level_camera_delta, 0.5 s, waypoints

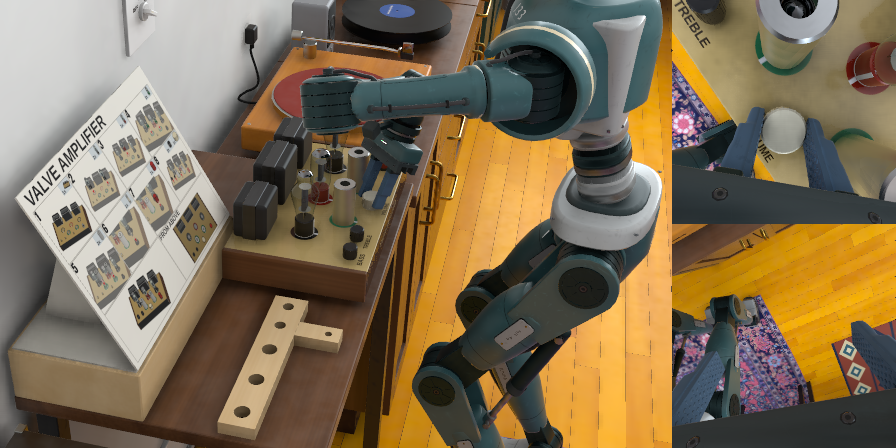R 412 776 2105, 0 100 0, 41 0 91, 110. L 107 997 1597, -31 93 -20, -53 0 85, 34. Base. Camera 1848, 2 55 83, 100 -4 0

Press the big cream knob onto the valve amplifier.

R500500500 L501499499500500500517 B500500500
